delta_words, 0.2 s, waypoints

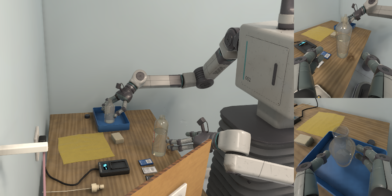R -136 594 1222, -56 60 -58, -72 0 69, 62, tips 0 -40 145, 12 39 146, -12 39 146. L 166 533 905, -66 39 64, 70 0 72, 99, tips 0 59 146, 12 -57 147, -12 -57 147. Camera 647, 3 38 92, 100 -8 0

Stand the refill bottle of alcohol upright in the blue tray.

R right 2 up 2 away 2 open 5t500497500i500503500m500503500 L right 0 open 1t500500500i500500500m500500500
